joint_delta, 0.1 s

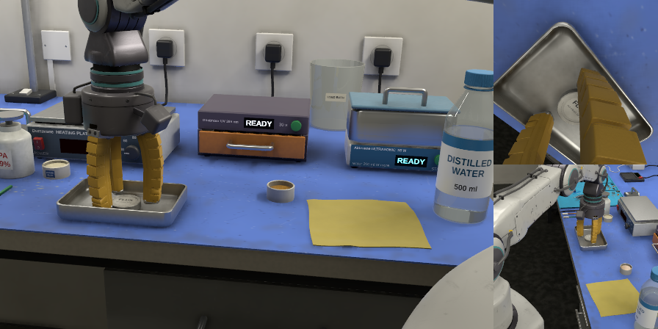R joints -10 78 35 67 -10, 643 107 16, 0 0 -100, 34 -94 0, 50. Torso joints 461. Camera 12 396 300, 75 -58 -33, -61 -79 2

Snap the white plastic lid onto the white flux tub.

R500506495498500499
